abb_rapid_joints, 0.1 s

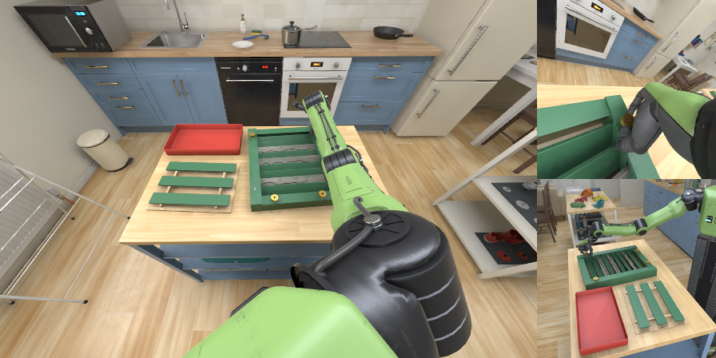R joints 43 42 52 -79 53, 552 -625 52, 0 0 -100, 20 -98 0, 13, tips 17 27 106, 18 67 107, 6 44 73, -10 41 65. Torso joints 686. Base. Head -35 52. Camera 112 -43 585, 51 -35 -79, -57 -82 0
MoveAbsJ [43.3,41.5,51.9,-79.3,53.2], vmax, fine, tool0;
g_MoveTo 13.0;
Set_thumb [17.4,27.4,105.5];
Set_index [17.6,66.7,107.3];
Set_middle [6.2,44.2,72.9];
Set_ring [-10.0,41.4,64.5];
Set_torso [686.4];
Set_base [0.0,0.0,0.0];
Set_head [-34.9,51.9];

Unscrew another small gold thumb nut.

MoveAbsJ [43.4,41.5,51.8,-79.3,53.2], vmax, fine, tool0;
g_MoveTo 0.0;
Set_thumb [16.4,33.4,104.5];
Set_index [18.6,59.7,106.3];
Set_middle [6.2,44.2,73.0];
Set_ring [-10.0,41.4,64.6];
Set_head [-34.8,51.9];
